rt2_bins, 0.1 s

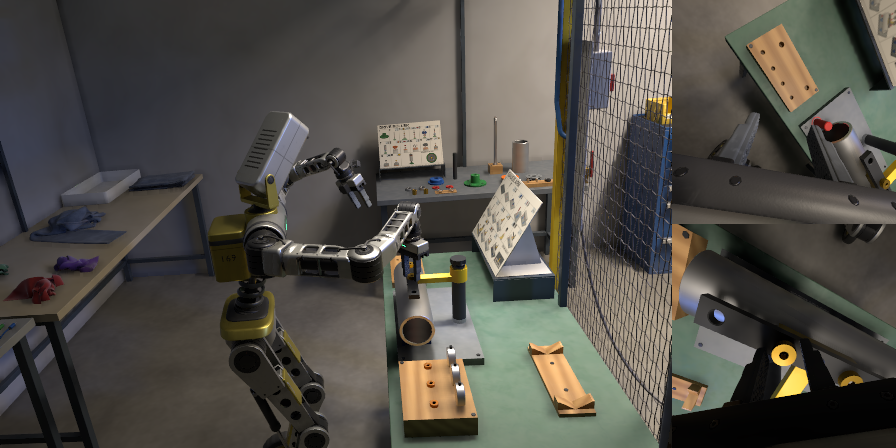R 483 -108 1004, 0 1 -100, -54 84 1, 37. L 392 340 1099, 41 0 -91, 55 -80 25, 56. Base. Camera 202 -1639 1775, 4 94 -35, 99 -8 -10

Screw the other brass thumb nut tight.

0 128 128 128 128 128 130 169 128 128 128 128 128 128 125 128 128 128
